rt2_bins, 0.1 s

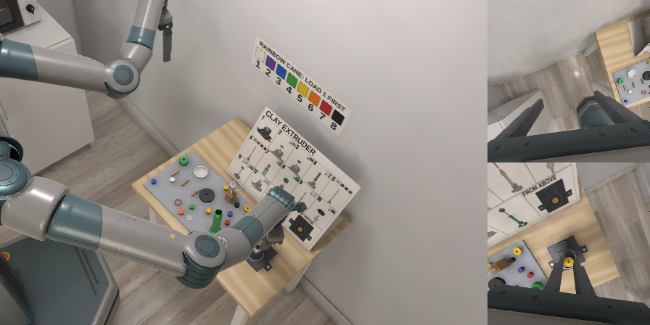R 690 -430 92, 0 0 -100, -37 -93 0, 23. L 675 308 310, 0 0 -100, 0 -100 0, 128. Base. Camera 146 -857 1434, 39 44 -81, 85 -51 13

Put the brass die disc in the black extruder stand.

0 127 129 127 128 128 128 221 128 128 128 128 128 128 0 128 128 128
